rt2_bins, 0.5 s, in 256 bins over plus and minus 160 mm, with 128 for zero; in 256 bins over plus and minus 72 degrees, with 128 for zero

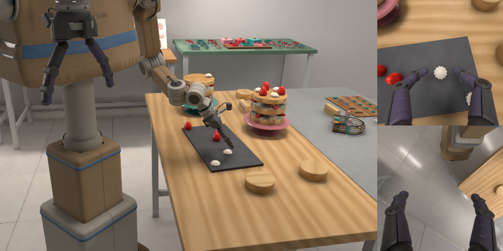R 366 -250 1300, 0 0 -100, 0 100 0, 126, tips 0 -74 146, 0 74 147. L 313 433 918, 38 42 -83, 75 -66 0, 50, tips 0 34 146, 0 -33 147. Base. Camera 941 -661 1522, -55 73 -40, 79 61 3

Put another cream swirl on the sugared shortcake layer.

0 128 128 128 128 128 128 0 128 128 128 128 128 128 128 128 110 128 128 128 175 128 123 128 128 132 128 128 128 128
